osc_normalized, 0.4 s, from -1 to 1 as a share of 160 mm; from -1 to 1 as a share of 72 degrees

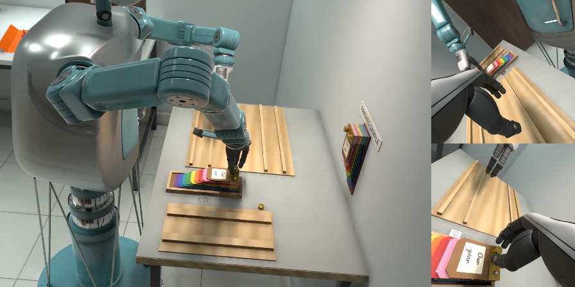R 449 -83 61, 0 0 -100, 41 91 0, 21, tips 15 28 124, 24 64 125, 7 65 125. L 375 166 98, 0 0 -100, -1 100 0, 65, tips 15 -7 124, 21 -86 125, 4 -86 125. Base. Camera 390 -1080 808, 0 83 -56, 100 5 7

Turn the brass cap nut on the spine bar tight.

[0.003, 0.006, 0.002, -0.001, -0.002, 0.176, 0.56, 0.000, 0.000, 0.000, 0.000, 0.000, 0.000, 0.000, 0.000, 0.000, 0.000, 0.000, 0.000, 0.000, 0.000, 0.000, -0.35, 0.000, 0.000, 0.000, 0.000, 0.000, 0.000, 0.000, 0.000, 0.000, 0.000, 0.000, 0.000]
